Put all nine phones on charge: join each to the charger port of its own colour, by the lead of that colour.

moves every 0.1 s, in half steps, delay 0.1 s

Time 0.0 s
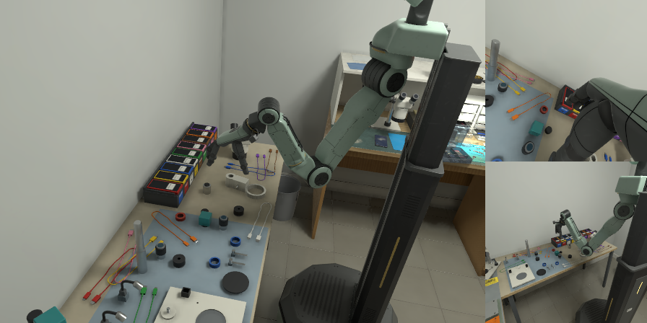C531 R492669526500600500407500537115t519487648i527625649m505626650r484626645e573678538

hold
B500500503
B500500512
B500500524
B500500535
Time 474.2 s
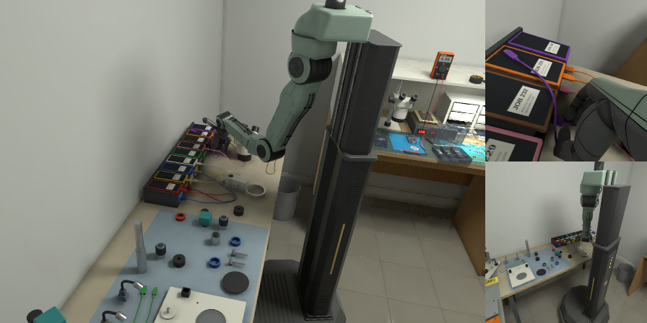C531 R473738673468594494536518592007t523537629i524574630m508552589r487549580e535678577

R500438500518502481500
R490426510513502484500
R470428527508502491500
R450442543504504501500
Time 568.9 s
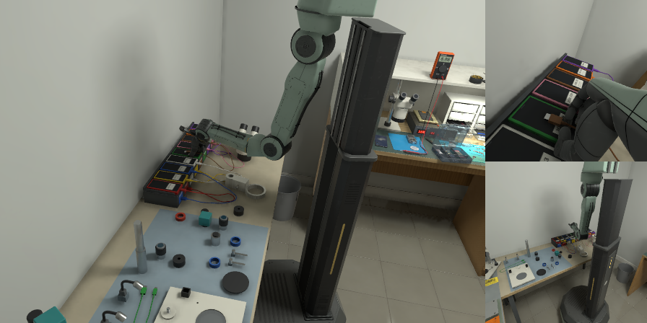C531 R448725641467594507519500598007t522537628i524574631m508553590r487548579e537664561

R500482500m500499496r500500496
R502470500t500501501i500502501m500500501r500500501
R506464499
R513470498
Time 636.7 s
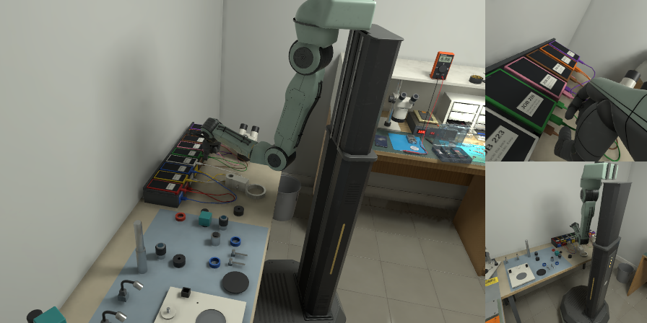C531 R466727638488599503520500598011t523535628i524578630m508552588r486549578e542674558

R511468498
R524456495i500499500
R534446493
R526434495
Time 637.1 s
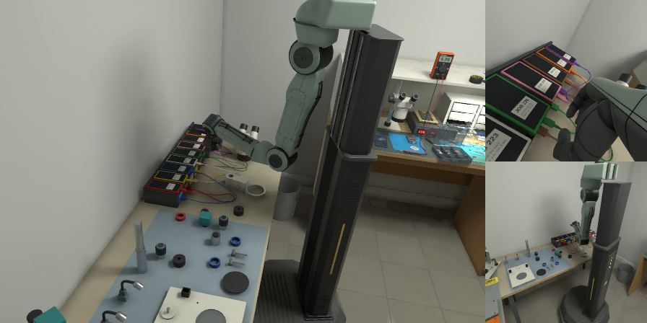C531 R470720637488599503520500598012t522534628i523579630m507552590r486549579e546674556

R511426498
R500438500
R498456502
R498478502
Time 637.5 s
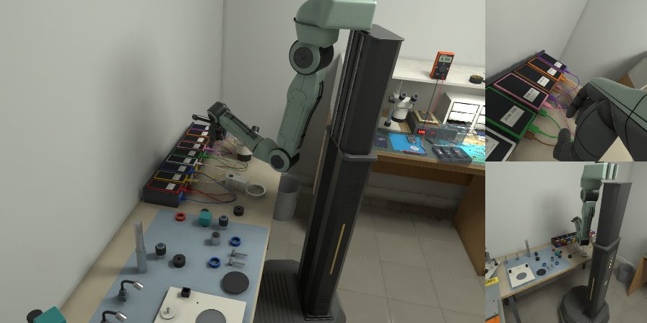C531 R472706637488599503520500598012t522534628i523579631m507552590r486549579e544674557

hold
hold
R500500500
Rt500497505i499504507m500500505r500500502
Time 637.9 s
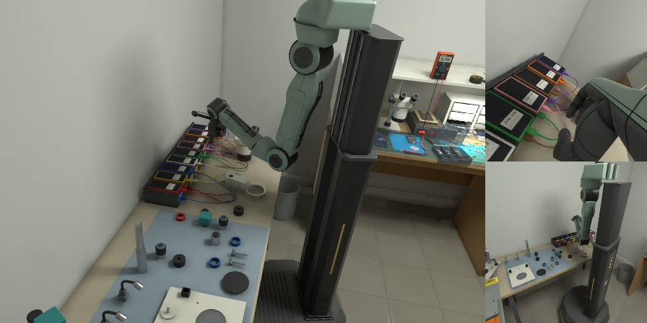C531 R472704637488599503520500598012t522534628i523579631m507552590r486549579e544674557

Rt500485516i498519517m499506525r500498516
Rt501470520i500534518m498532550r498513546
Rt501464514i503535510m498561551r497547562
Rt498468503i503521502m499563531r497576545
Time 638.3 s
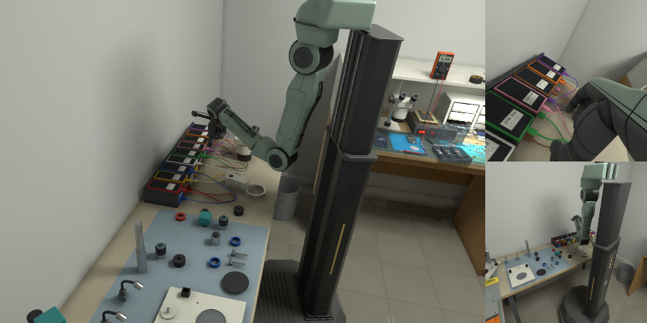C531 R472704637488599503520500598073t523505649i523613651m506582641r485561628e544674557

Rt496482498i504510499m500535509r500556519
Rt497492498i503505499m500519500r501527501
Ri502504499r500512498
hold
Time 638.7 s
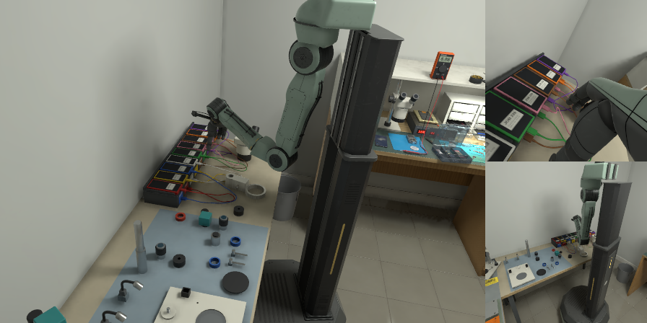C531 R472704637488599503520500598115t520487647i527624649m505624650r484620646e544674557

hold
Rr500502500
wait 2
R501502484t500507501i500495501m500497500r500497500
R503506464500498498500t500511501i500491501m500493500r500494500
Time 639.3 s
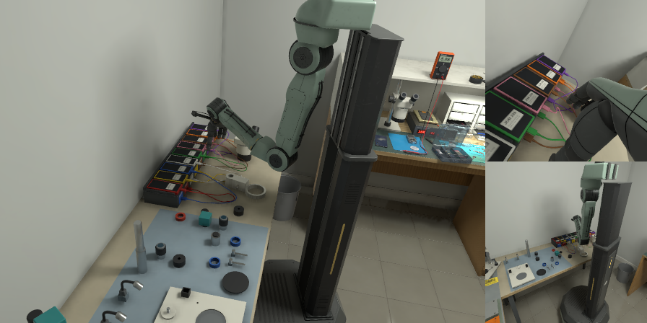C531 R472704636488599503520500598115t520487647i527625649m505626649r484626646e544674557

R505510444501494496500t500513501i500489501m500490501r500491500
R506512428498494498500t500511500i500490500m500489500r500490500
R506520418498494498500t500510500i500490500m500489500r500490500
R507526416498494498500t500510500i500490500m500489500r500490500
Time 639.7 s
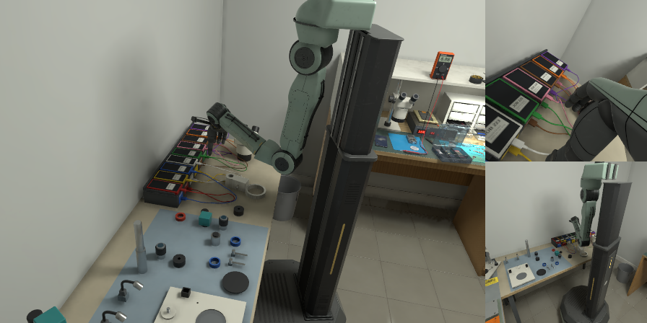C531 R473706623490599502517499599090t520503649i527611650m505614650r484615646e552675551

R506532422t500511500i500490500m500490500r500489500
R505534434498498500500t500506500i500490500m500490500r500489500
R503530454498498500500t500504500i500496500m500489500r500489500
R502522470t500503500i500496500m500495500r500495500
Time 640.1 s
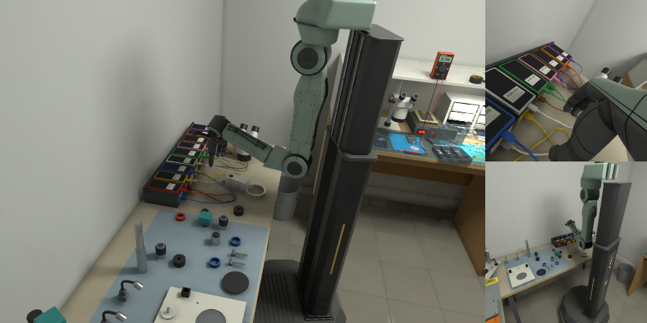C531 R475713607491600502514499599067t520513649i527598650m505600650r484601646e560675548

R501510486t500503500i500496500m500496500r500496500
Rt500503500
Rt500503500m500498500r500498500
Rt500512499i500493499m500495499
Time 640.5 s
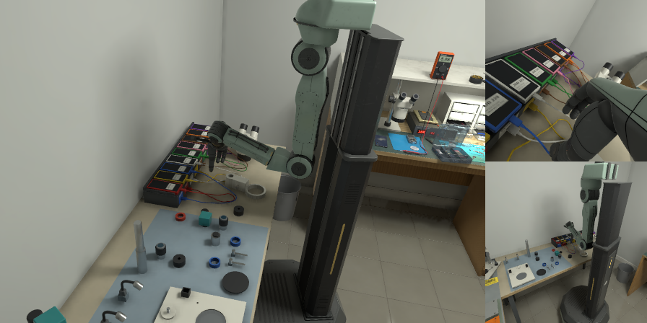C531 R475715604491600502514500599059t520517649i527594650m506595650r484596646e561674548

Rt499500500i500499500m499500500
R500492500t500498500i500502500m500501500e500492500
R500478500e500476500
R500464500t500498500e500462500
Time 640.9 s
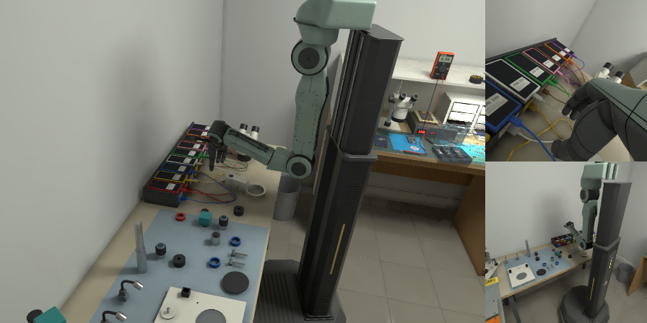C531 R475714604491600501513500599055t519519649i527593650m505594650r484595646e561672548

R500452500e498458500
R500446500e498458502
R500454500e498458500
R500460500e500458500
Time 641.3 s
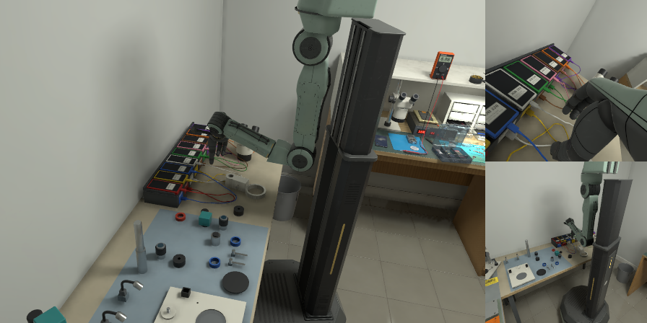C531 R475703604491600501514500599057t520518649i527594650m505594650r484595646e560663548

R500460500e500458500
R500458500e500458500
R500458500e500458500
R500462500e500458500
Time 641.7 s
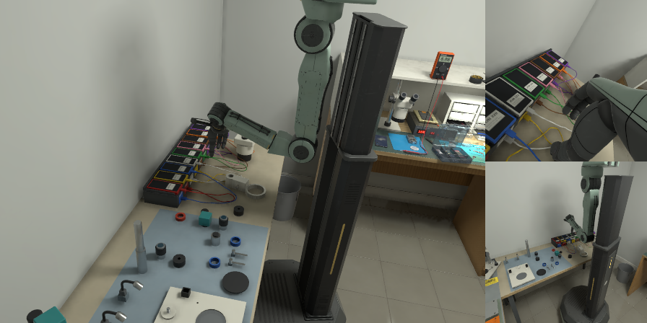C531 R475694604491600501513500599057t520518649i527594650m505594650r484595646e560653548

R500472500e502460498
R500488500e502476498
hold
hold
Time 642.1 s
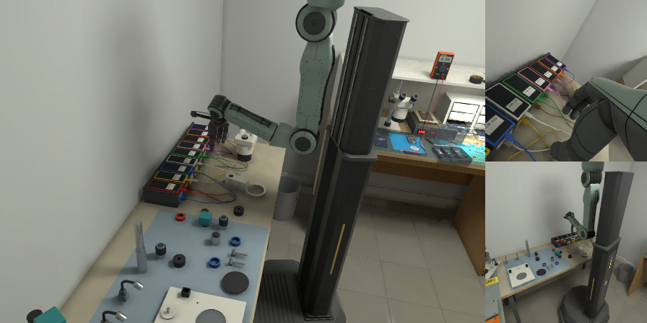C531 R475689604491600501514500599057t520518649i527594650m505594650r484595646e561648548

hold
hold
R502504480500498498500
R505512456500496498500
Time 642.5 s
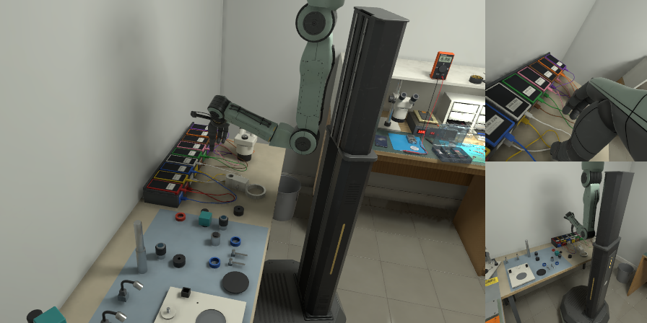C531 R475689603492600501513500599057t520518649i527594650m505594650r484595646e561648548

R506522430500496498500
R508526410498494498500
R508530400498492498500
R509532398498492498500
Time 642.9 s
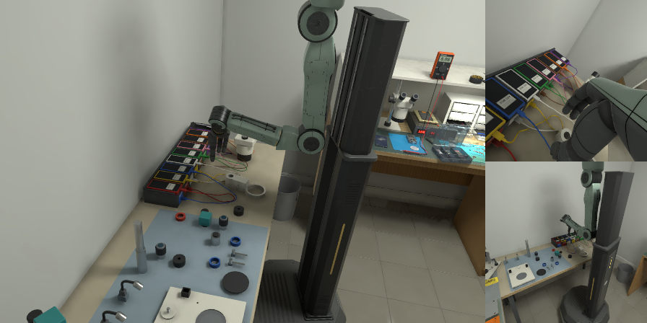C531 R477695584493600502509499600057t520518649i527594650m505594650r484595646e568647549

R509532398499494496500
R509532398497494495500
R507530397496492497500
R507530395496492497500
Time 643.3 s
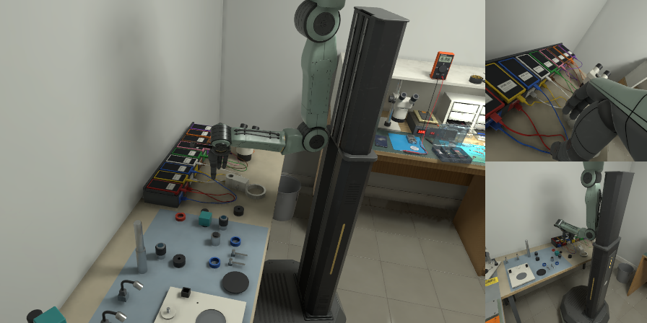C531 R479702562495600502504498600057t520518649i527594650m505594650r484595646e567647553

R507532395497492495500
R509532396497492495500
R507532395497494495500
R507532395495494495500
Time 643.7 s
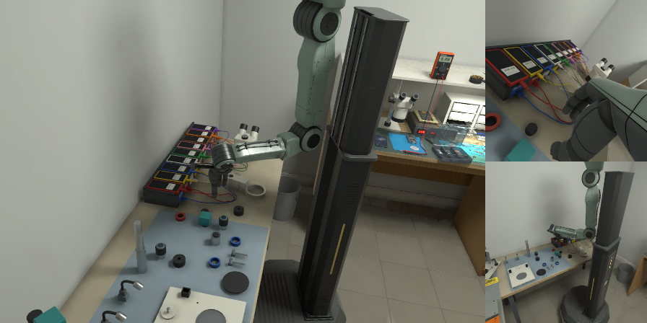C531 R481708542497600502499498600057t520518649i527594650m505594650r484595646e562648554

R507532395495492495500
R508534398496494497500
R507540404496496497500
R505542413496496497500
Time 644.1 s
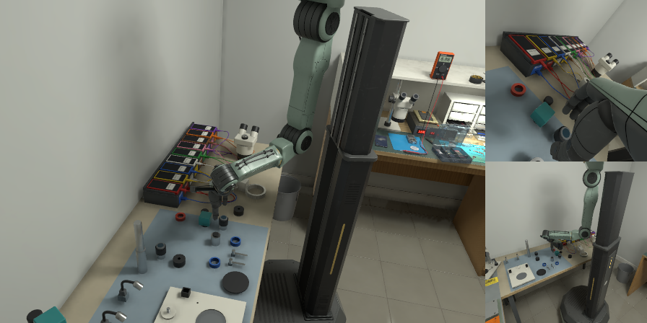C531 R483717517499600501494498600057t520518649i527594650m505594650r484595646e550648545

R503536435
R502526458
R502512480
hold
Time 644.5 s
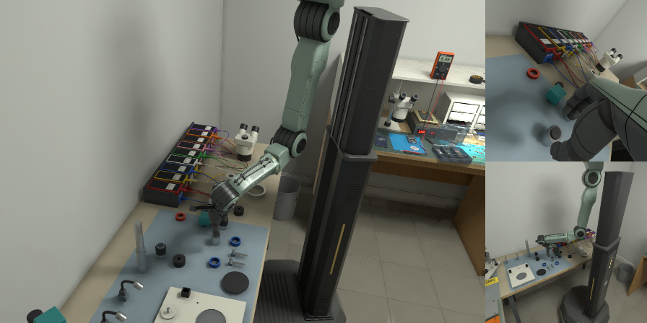C531 R484723507500600501493499600057t520518649i527594650m505594650r484595646e545647539

hold
hold
R496516499
R494532499
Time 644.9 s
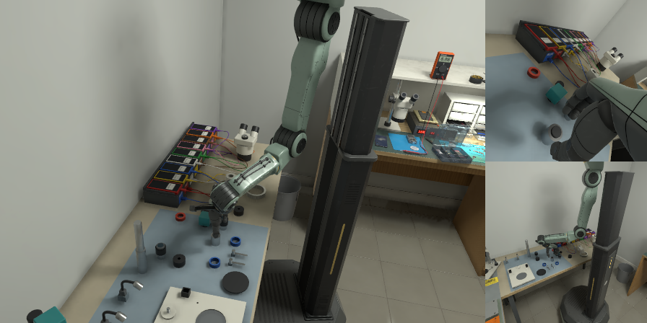C531 R483724507500600500493500600057t520518649i527594650m505594650r484595646e545647539

R496534501
R498532502
R500530500
R502524500
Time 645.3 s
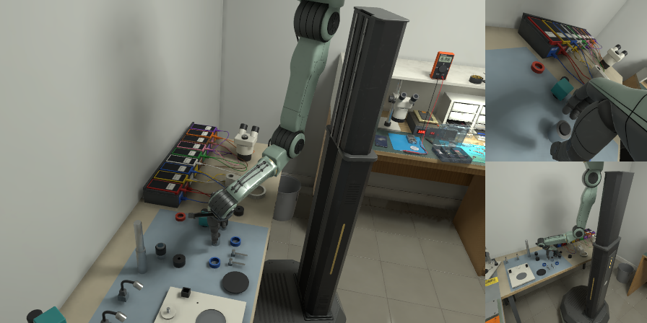C531 R483732507500600500493500600057t520518649i527594650m505594650r484595646e543647537

R502514500
R500504500
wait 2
Rt500504500i500496500m500497500r500496500
Rt500507500i500493500m500493500r500493500
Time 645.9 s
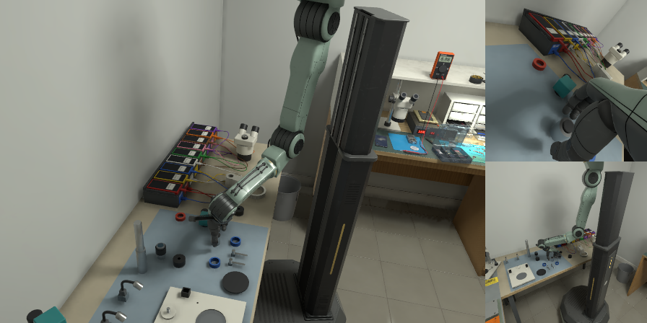C531 R483734507500600500493500600056t520519649i527594650m505594650r484594646e543647536

Rt500510500i500490500m500490500r500490500
Rt500511500i500490500m500489500r500489500
Rt500510500i500489500m500489500r500489500
Rt500509500i500494500m500495500r500495500
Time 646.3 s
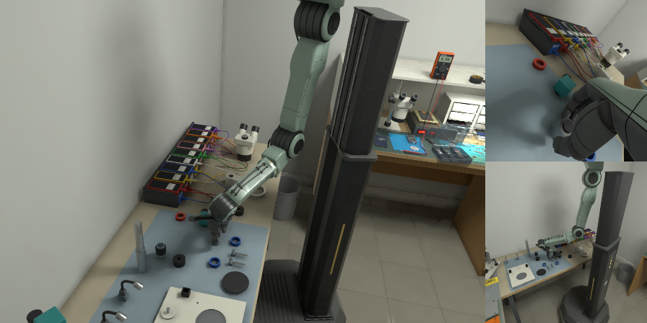C531 R483734507500600500493500600031t520531649i527581650m506581650r484581646e543647536

Rt500498500m500501500r500495500
Rt500503499i500498499m500499499r500496500
Rt501508498i500495499m500497499
Ri500496499
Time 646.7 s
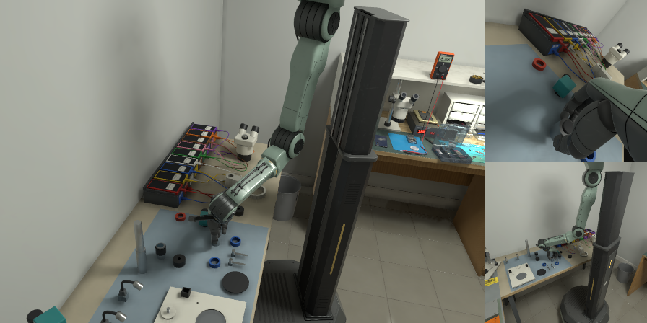C531 R483734507500600500493500600030t520531649i527579650m505581650r484575646e543647536

Rt501509498i500494499m500496499
Rr500498500
hold
hold
R500490500
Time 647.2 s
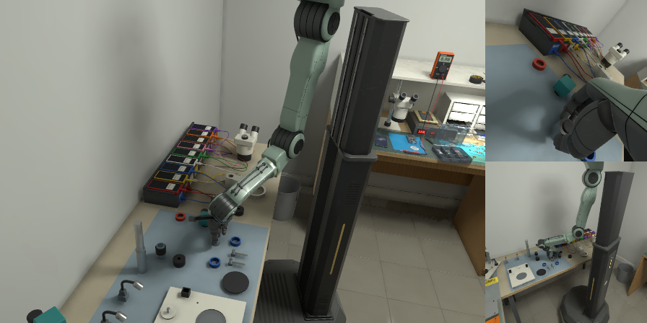C531 R483734507500600500493500600028t520532648i527579650m505580650r484573646e543647536

R500478500
R500462502
R498448508
R495432524t500510498i500494498m500496499
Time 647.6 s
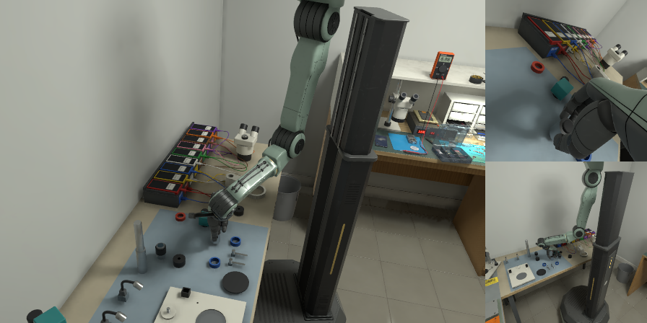C531 R483729507500600500493500600028t520532648i527579650m505580650r484573646e544647538

R494426542t500511498i500493498
R488440567t500512497i500492498m500495499
R484460589
R483482603
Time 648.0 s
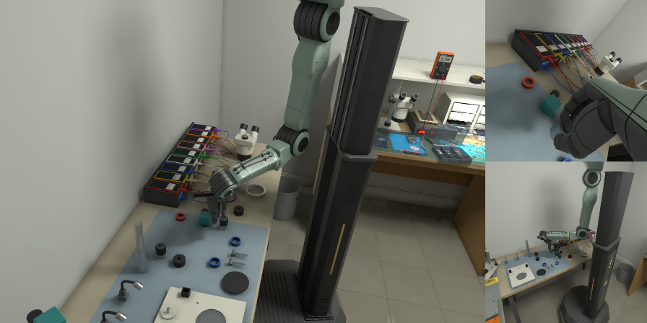C531 R481713518500600499493501600028t519532648i528578650m505580650r484573646e552648547

R482498607t501512497i499493498
R482504607
R482504607
R482504609
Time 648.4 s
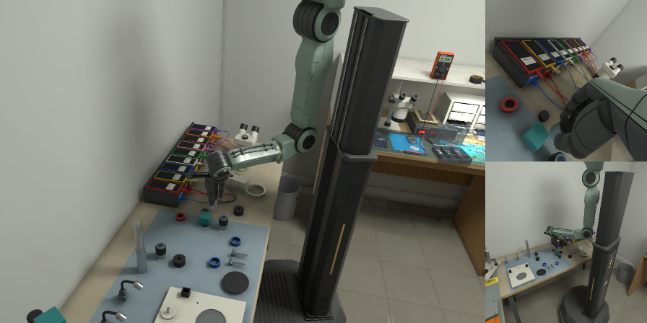C531 R477712538501600499493501600028t520532648i527578650m505580650r484573646e558648551

R482504609
R482504609
R482504607
R483504603
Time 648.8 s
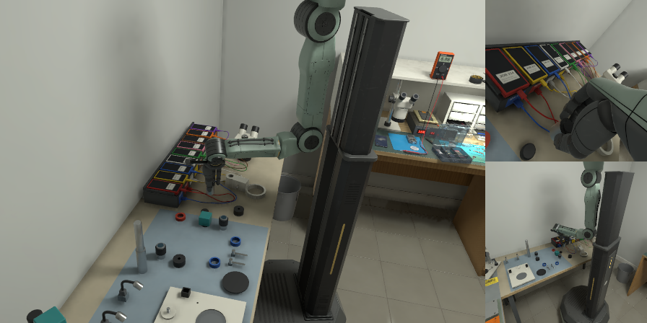C531 R473713565501600499493501600028t520532648i527578650m505580650r484573646e563648551

R485502595
R487502573
R492502549
R495502524
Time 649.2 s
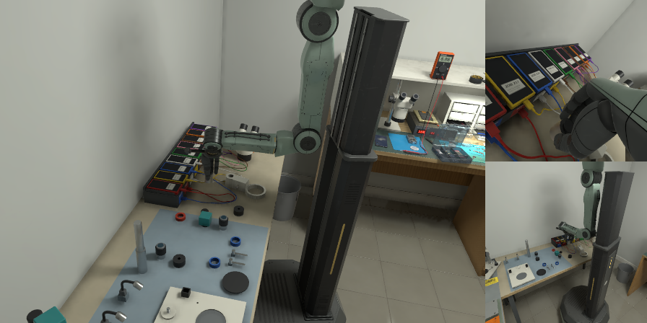C531 R470714583501600499493501600028t520532648i527578650m505580650r484573646e562648549

hold
R500500500
hold
R500502502
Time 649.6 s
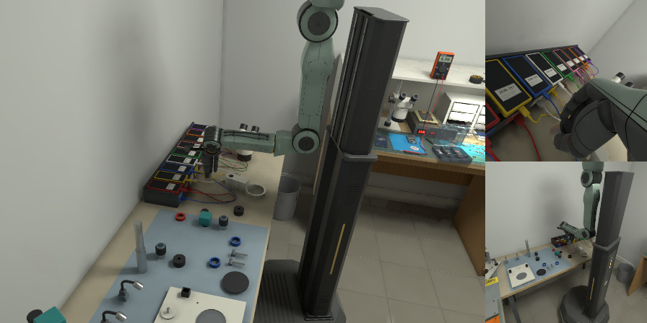C531 R469714585500600500493500600028t520532648i527578650m505580650r484573646e561648549

R502518502
R505536503
R505544503
R504546503
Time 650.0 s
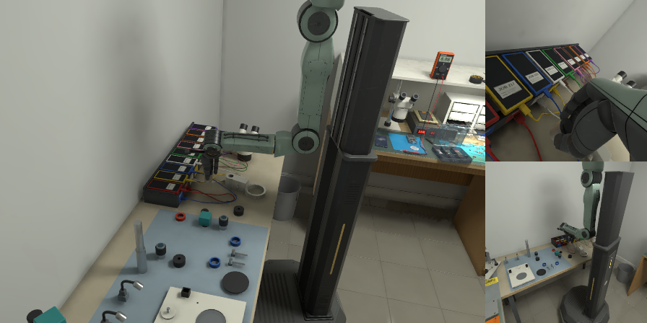C531 R470719586500600500493500600028t520532648i527578650m505580650r484573646e561648549

R502546502
R502542502
R500534500
R500526500
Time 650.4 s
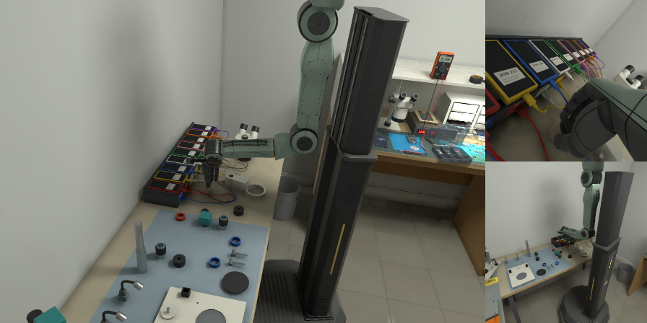C531 R471729586500600500493500600028t520532648i527578650m505580650r484573646e559648549

R500520500t501513497i500492498r500499500
R500516500
R500510498
hold
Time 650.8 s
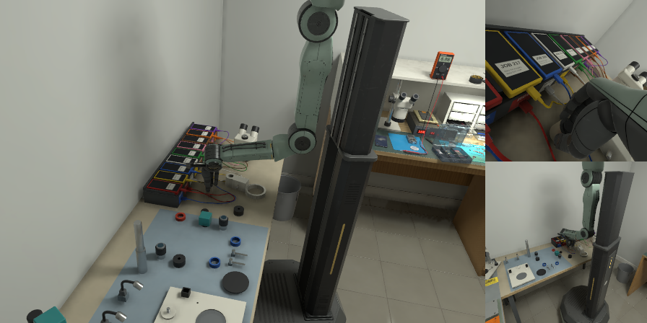C531 R470734586500600500493500600027t520532648i527578650m505580650r484572646e558648549

hold
hold
Rt501511498i499494499m500496499r500502500
Rt500502499i500501499m500502499r500509500
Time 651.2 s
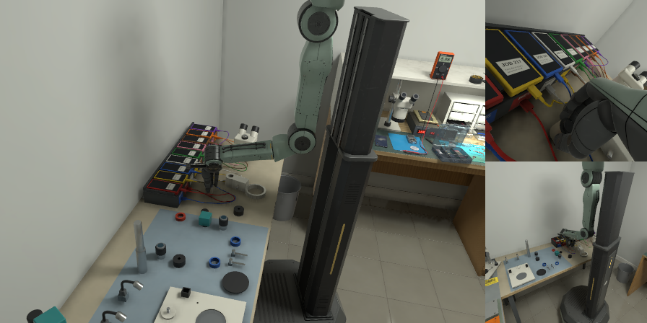C531 R470734586500600500493500600027t520532648i528578650m505580650r484572646e558648549

Rt500493500i500509500m500509500r500512500
Rt500490500i500512500m501510500r500513500
Rt500489500i500511500m501509500r500511500
Rt500494500i500505500m500504500
